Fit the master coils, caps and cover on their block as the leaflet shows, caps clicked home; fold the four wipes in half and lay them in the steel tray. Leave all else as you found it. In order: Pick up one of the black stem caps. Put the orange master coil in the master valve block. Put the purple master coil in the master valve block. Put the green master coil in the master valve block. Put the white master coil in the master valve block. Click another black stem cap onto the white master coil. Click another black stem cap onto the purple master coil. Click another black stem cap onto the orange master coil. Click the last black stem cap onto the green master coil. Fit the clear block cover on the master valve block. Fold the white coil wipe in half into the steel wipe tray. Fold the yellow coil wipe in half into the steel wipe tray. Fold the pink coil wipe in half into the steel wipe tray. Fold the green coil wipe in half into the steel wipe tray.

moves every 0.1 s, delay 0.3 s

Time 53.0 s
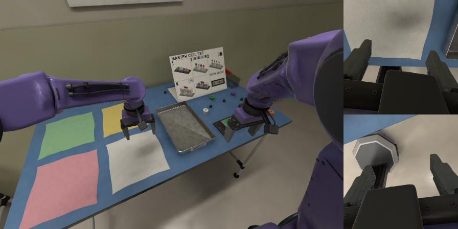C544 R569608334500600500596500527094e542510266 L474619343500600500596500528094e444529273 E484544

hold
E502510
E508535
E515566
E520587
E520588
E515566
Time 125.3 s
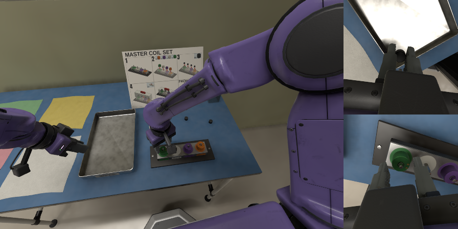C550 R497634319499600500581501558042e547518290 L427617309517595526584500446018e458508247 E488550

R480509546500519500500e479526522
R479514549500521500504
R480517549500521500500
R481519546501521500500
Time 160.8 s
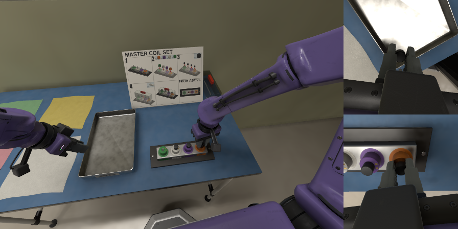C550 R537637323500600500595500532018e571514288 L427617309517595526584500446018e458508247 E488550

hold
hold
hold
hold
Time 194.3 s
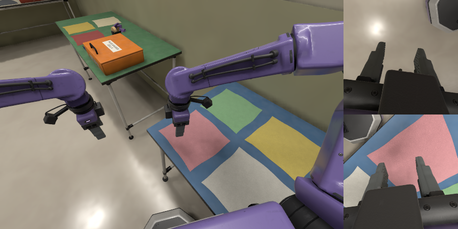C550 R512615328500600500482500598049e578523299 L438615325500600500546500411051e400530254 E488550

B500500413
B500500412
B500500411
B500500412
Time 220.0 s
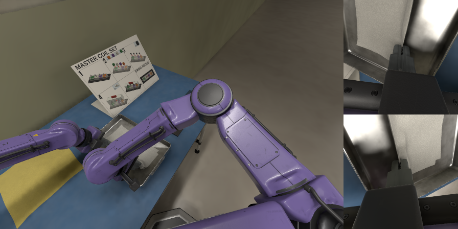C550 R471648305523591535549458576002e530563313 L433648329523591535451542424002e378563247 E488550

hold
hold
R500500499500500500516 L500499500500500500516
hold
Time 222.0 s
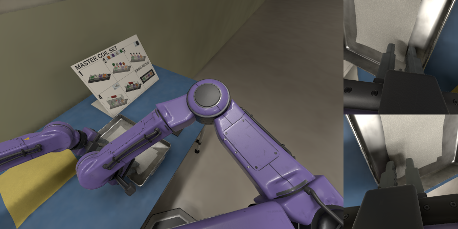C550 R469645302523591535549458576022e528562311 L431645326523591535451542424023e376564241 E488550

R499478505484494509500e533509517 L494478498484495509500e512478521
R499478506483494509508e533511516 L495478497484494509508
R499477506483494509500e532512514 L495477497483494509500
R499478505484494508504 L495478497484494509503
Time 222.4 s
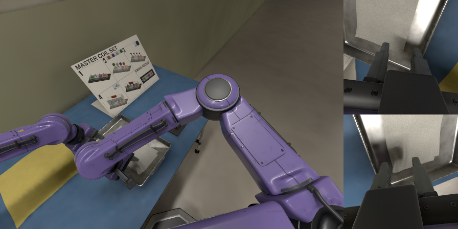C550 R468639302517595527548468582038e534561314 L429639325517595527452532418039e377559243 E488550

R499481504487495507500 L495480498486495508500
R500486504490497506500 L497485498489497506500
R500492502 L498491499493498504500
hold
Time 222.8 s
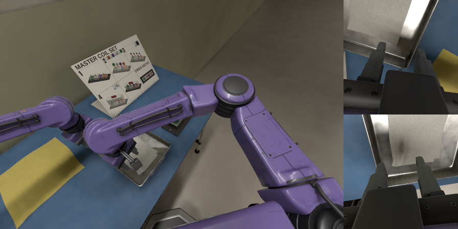C550 R467631304505599509544490589050e545565319 L427632324506599510456511411050e382552250 E488550

hold
R499499499
hold
hold
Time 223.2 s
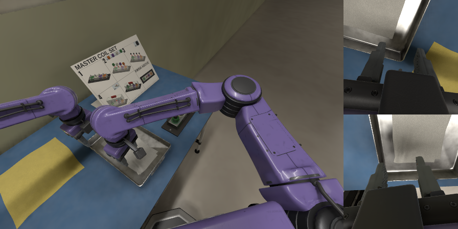C550 R467628305500600500542500591050e549566321 L426628324500600500458500409050e386547254 E488550

hold
hold
B501500506
B502500516
R500500500 B504500529
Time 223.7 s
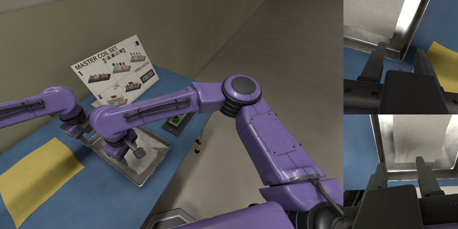C550 R467628305500600500542500591050e549566321 L426628324500600500458500409050e386547254 E488550

R499500500500499500500 L498500499 B505500540
B506500551
B508500560
R499500499 B509501568
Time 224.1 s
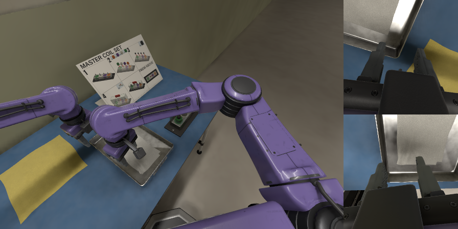C550 R467628305500600500542500591050e549566321 L426628324500600500458500409050e386547254 E488550

L499500499 B510501574
B510501578
B511501580
B511501582
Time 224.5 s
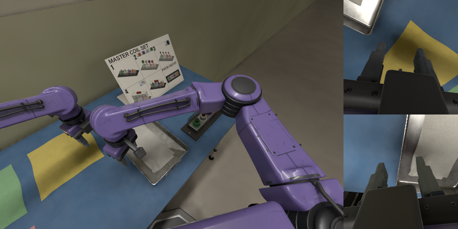C550 R467628305500600500541500591050e549566321 L426628323500600500458500409050e386547254 E488550

B511501581
B510501578
B509501574
B509501568
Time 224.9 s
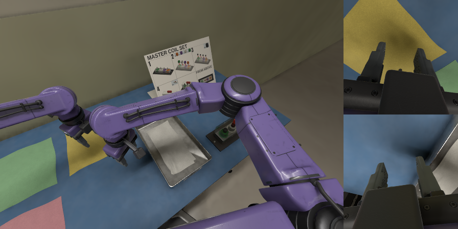C550 R467628305500600500541500591050e549566321 L426628323500600500458500409050e386547254 E488550

B508501560
B507501550
L501500501 B505500540
B504500530
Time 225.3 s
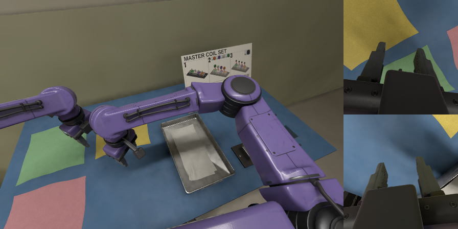C550 R467628305500600500541500591050e549566321 L426628323500600500458500409050e386547254 E488550

L502499500 B502500518
R502500500 L502499500
hold
L502500501
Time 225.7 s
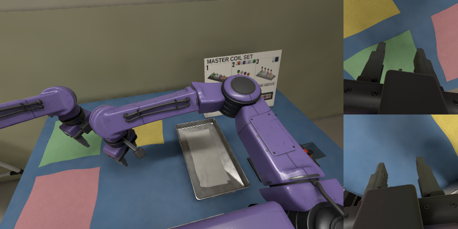C550 R467628305500600500541500591050e549566321 L426628323500600500458500409050e386547254 E488550

hold
hold
hold
hold
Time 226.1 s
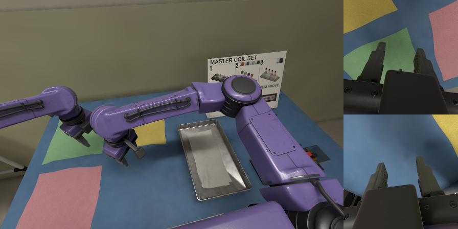C550 R467628305500600500541500591050e549566321 L426627323500600500458500409050e386547254 E488550

hold
R503501507500498500500 L502502505500498500500
R507503515500496500500 L504504510500495500500
R512506529500492500500 L508507519500490500500
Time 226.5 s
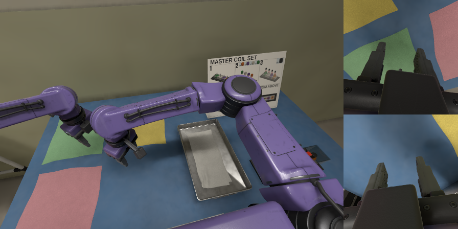C550 R467628305500600500541500591050e549566321 L426628324500600500458500409050e386547255 E488550

R516509539500489500500e519515505 L511509526500486500500
R519510546500487500500e521518505 L514511531500484500500
R519511549500486500500e521520504 L515512532501483500500
R519511549500486500500e520518503 L515512532501483500500
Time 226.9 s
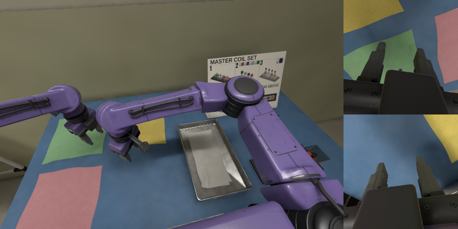C550 R470629311500600500536500593050e552567322 L428629328500600500465500406050e388547258 E488550

R518511549500486500500e516518502 L516512531501483500500e516502519
R518510549500486500500e513517501 L517511531501484500500e525505529
R518511549500485500500e509516501 L517512531500484500500
R517511549501485500500e507514500 L518512531500483500500
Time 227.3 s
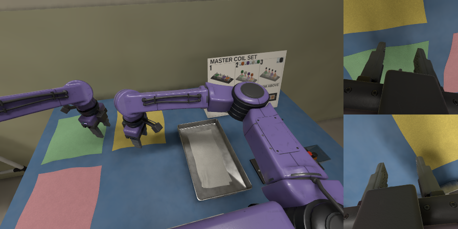C550 R475632327500600500521500598050e559573323 L432633338500600499483499401050e395547267 E488550

R516510550501485500500e505514499 L518512530500483500500
R516510550501486500500e501514499 L516513526501485500500
R515512548501486500500e497514499 L513517521501488500500
R513515542501488500500e495512499 L508519514501492500500
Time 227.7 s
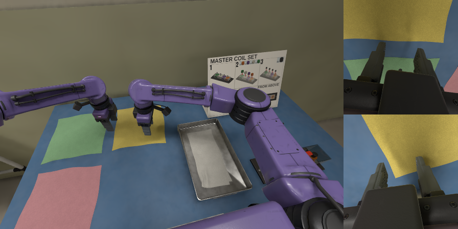C550 R481635343500600499504501600050e562578323 L438636348500600499503499400050e404549277 E488550

R509517533501490500500e495512498 L504519508
R506520522501493500500e493512499 L501520503
R503522511e497513498 L501521500
R501524504 L500519500
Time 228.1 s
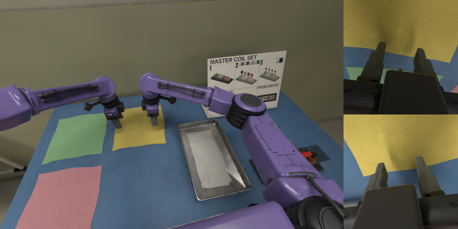C550 R486640359500600499488501599050e562583323 L442643355500600499516499401050e411554284 E488550

R500523501 L500515500
R500519500 L500511500
R500514500 L500509500
R500509500 L500507500
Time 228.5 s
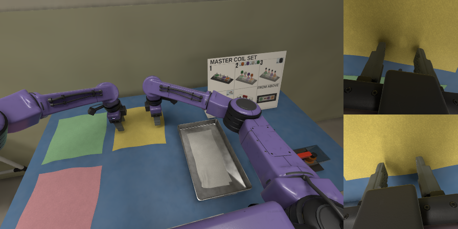C550 R487647363500600500483500599050e560587322 L442649356500600500516500401050e413557286 E488550

R500506500 L500505499
R500503500
hold
hold
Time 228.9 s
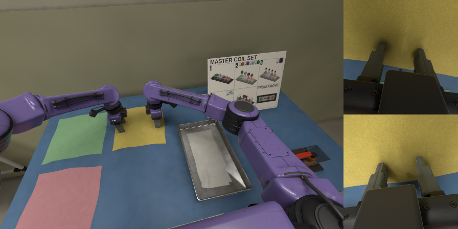C550 R487652363500600500483500599050e560590322 L442652356500600500516500401050e413559287 E488550

R500502500500500500494 L500502500500500500495
hold
L500502500
hold
R500502501500500500497 L500502500500500500496
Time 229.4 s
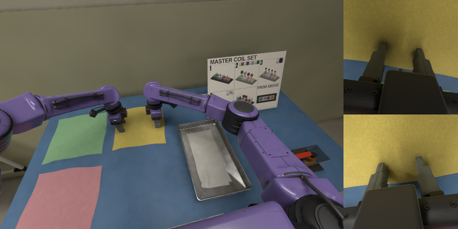C550 R487652363500600500483500599044e560590322 L442652356500600500516500401045e413559287 E488550

hold
hold
hold
R500501501500501500495 L500502501500500500496
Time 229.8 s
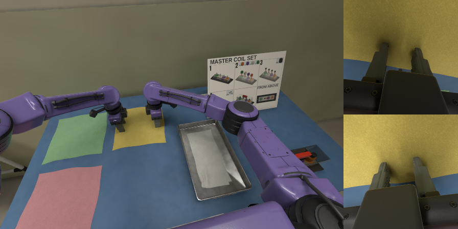C550 R487652363500600500483500599041e559590322 L442652356500600500516500401041e413559287 E488550

hold
hold
hold
R500501501500500500496 L500502501500500500495
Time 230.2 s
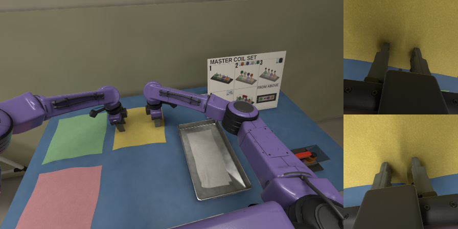C550 R487652363500600500484500599037e559590322 L442652356500600500516500401038e413559287 E488550

hold
R500501501500500500496 L500502500500500500496
hold
R500501501500500500496 L500502500500500500496
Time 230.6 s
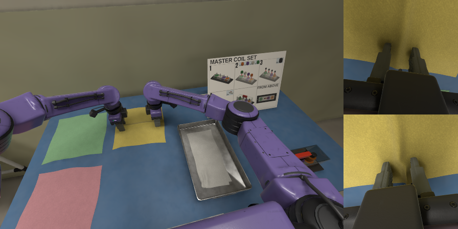C550 R487652363500600500484500599033e559590322 L442652356500600500516500401033e413559287 E488550

hold
R500501500500500500495 L500501501500500500495
hold
R500501500500500500496 L500501500500500500496
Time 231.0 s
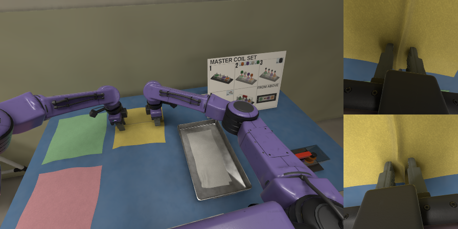C550 R487652363500600500484500599025e559590322 L442652356500600500516500401026e413559287 E488550

hold
R500501501500500500496 L500501500500500500496
hold
R500501500500500500496 L500501500500500500496
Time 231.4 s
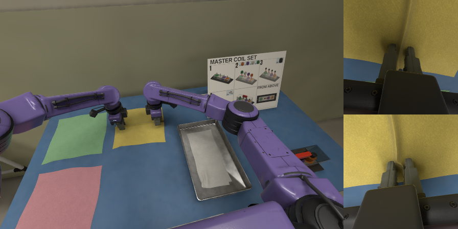C550 R487652363500600500484500599017e560590322 L442652356500600500516500401017e413559287 E488550

hold
R500501500500500500497 L500501500500500500497
hold
R500501500500500500495 L499501501500500500495
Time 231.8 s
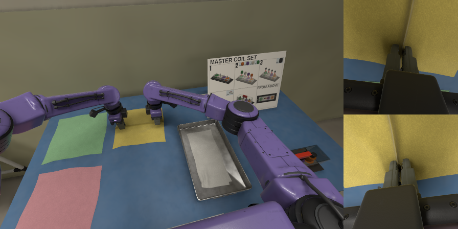C550 R487652363500600500484500599009e559590322 L442652356500600500516500401009e413559287 E488550

hold
hold
hold
hold
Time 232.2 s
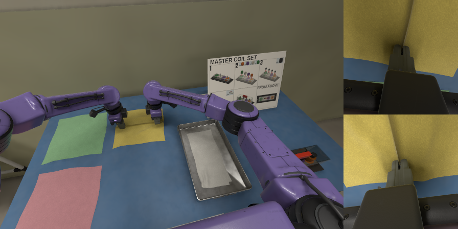C550 R487652363500600500484500599002e560590322 L442652356500600500516500401002e413559287 E488550

hold
R500500500
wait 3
R500498501 L500498500
R500495501 L500495500
R500489501 L500490500
R500485500e500496501 L500486500
R500482499 L500483500
